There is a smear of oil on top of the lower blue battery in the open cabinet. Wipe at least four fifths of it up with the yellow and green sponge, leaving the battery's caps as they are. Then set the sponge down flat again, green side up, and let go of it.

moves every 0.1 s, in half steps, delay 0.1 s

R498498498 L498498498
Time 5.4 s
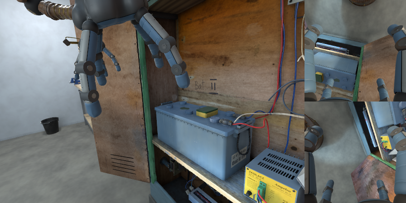C513 R495509328516595526583501444195t500390679i609500679m500609679r391500679e385471290 L435505439511599487401512506196t500610679i610500679m500390679r390500679e340402493

L498500498
Re508508502 L498506498e504508499
Re510516500 L498514498e504516499
R498498498e512524501 L500520498e504524499
Re516528502 L500524498e504528499
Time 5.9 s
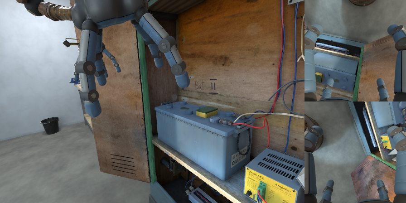C513 R495509328516595526583501444195t500390679i609500679m500609679r391500679e385472290 L435507439511599487401512506196t500610679i610500679m500390679r390500679e340404493

Re518534502 L498530498e502534498
Re520538501 L498534498e502538498
Re522540501 L498538498e502540498
Re524540501 L498538498e504540499
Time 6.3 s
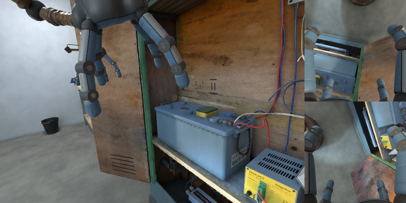C513 R495509328517595526583501444195t500390679i609500679m500609679r391500679e388479290 L435514439511599487401512506196t500610679i610500679m500390679r390500679e340411493

Re524538503 L498536498e504538499
Re524536503 L498534498e502538498
Re522532501 L498532498e502534498
Re520528501 L498526498e504528499
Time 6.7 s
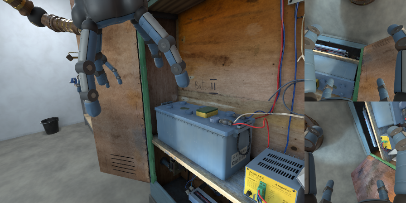C513 R495509328517595526583501444195t500390679i609500679m500609679r391500679e392488291 L435523439511599487401512506196t500610679i610500679m500390679r390500679e340419493

R498500498e518522502 L498520498e504522499
R498502498e514514501 L498514498e502516498
Re510506500
hold
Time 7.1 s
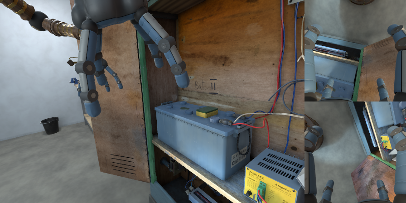C513 R495509328516595526583501444195t500390679i609500679m500609679r391500679e394493291 L435528439511599487401512506196t500610679i610500679m500390679r390500679e340424493

L498500500
hold
hold
hold
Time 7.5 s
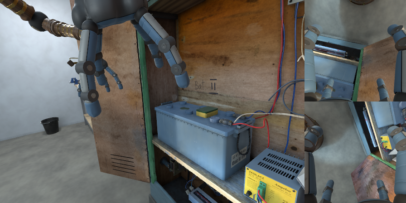C513 R495509328516595526583501444195t500390679i609500679m500609679r391500679e395493291 L435528439511599487401512506196t500610679i610500679m500390679r390500679e340425493

R500502498 L498502498
R500508498e504510501 L498508498e504510499
R498518498e504520501 L498518498e504520499
R498528498e504530501 L498526498e504530499
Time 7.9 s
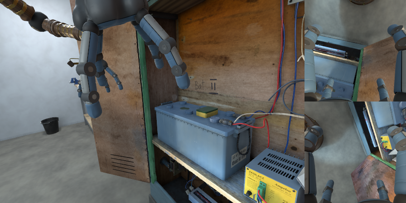C513 R495510328516595526583501444195t500390679i609500679m500609679r391500679e395494291 L435529439511599487401512506196t500610679i610500679m500390679r390500679e340425493

R498536498e504536501 L500534498e504538499
R498544498e502540500 L500542498e504544499
R498550498e498542500 L498550498e503548497
R498548498e500540500 L498548498e503548497
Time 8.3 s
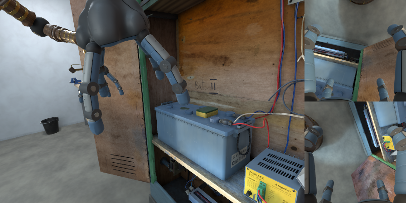C513 R495518328516595526583501444195t500390679i609500679m500609679r391500679e394501291 L435537439511599487401512506196t500610679i610500679m500390679r390500679e340433493

R498542498e504540501 L498540498e502544498
R498538498e506540501 L498538498e504540499
R498538498e504540501 L498540498e504540499
R498536498e504540501 L498536498e502540498
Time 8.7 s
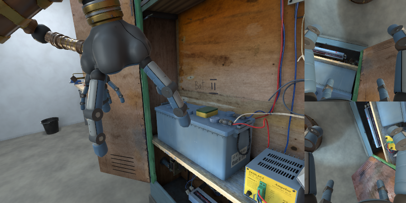C513 R495528328516595526583501444195t500390679i609500679m500609679r391500679e394510291 L435547439511599487401512506196t500610679i610500679m500390679r390500679e340443492

R498540498e504540501 L498538498e502542498
R498538498e506540501 L498538498e502540498
R498540500e504540501 L498540498e504542499
R500538498e504540501 L498538498e502540498
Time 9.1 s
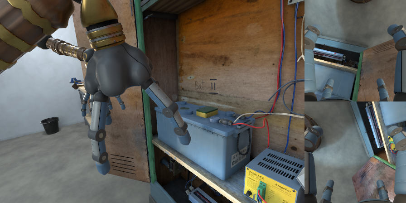C513 R495537328516595526583501444195t500390679i609500679m500609679r391500679e394519291 L435556439511599487401512506196t500610679i610500679m500390679r390500679e340452492

R498538498e504540501 L498536498e502540498
R498538498e504540501 L498538500e502540498
R498538498e504540499 L498538500e504540499
R500540498e504540499 L500538498e504540499
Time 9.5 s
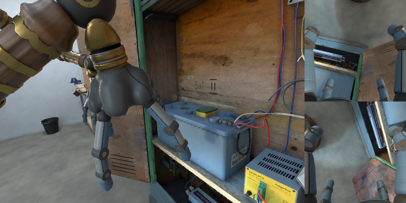C513 R495546328516595526583501444195t500390679i609500679m500609679r391500679e394528291 L435565439511599487401512506196t500610679i610500679m500390679r390500679e340461492

R498540500e504540501 L500538498e504542499
R498540498e504540501 L498540498e502542498
R498538498e504540501 L498538498e502540498
R498536500e504540501 L498536498e502540500
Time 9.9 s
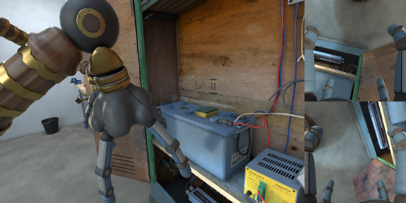C513 R495555328516595526583501444195t500390679i609500679m500609679r391500679e394537291 L435574439511599487401512506196t500610679i610500679m500390679r390500679e340470492

R500538498e506540501 L498536500e502540500
R500540498e504540501 L498538500e502542498
R498540498e502540498 L500540498e504542499
R498538498e504540499 L500538498e504540499
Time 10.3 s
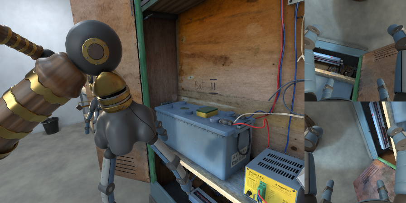C513 R495563328516595526583501444195t500390679i609500679m500609679r391500679e394546291 L435582439511599487401512506196t500610679i610500679m500390679r390500679e340478492

R498534500e506540501 L498532498e502538500
R498526498e510538502 L498524498e502532502
R498516498e508526500 L498516500e503522503
hold
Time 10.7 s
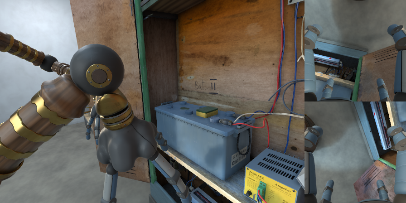C513 R495571328516595526583501444195t500390679i609500679m500609679r391500679e394555291 L435590439511599487401512506196t500610679i610500679m500390679r390500679e340486493

hold
hold
hold
L500500498
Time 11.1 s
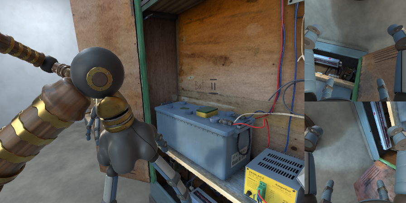C513 R495572328516595526583501444195t500390679i609500679m500609679r391500679e395556291 L435590439511599487401512506196t500610679i610500679m500390679r390500679e340487493

R502500500t500502500i498500500m500498500r502500500
R507492516501498496500t500508500i492500500m500492500r508500500
R512482536500496492500t500512500i488500500m500488500r512500500
R520472556498494489500t500511500i489500500m500489500r511500500
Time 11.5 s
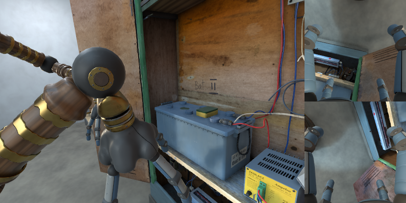C513 R496571330517595526583500444193t500394679i606500679m500606679r394500679e395556291 L435591439511599487401512506196t500610679i610500679m500390679r390500679e340487493

R527466570501494488500t500508500i489500500m500489500r511500500
R534462577501494488500t500505500i489500500m500489500r511500500
R535462580501494488500t500505500i489500500m500489500r511500500
R537460580501494488500t500506500i489500500m500489500r511500500
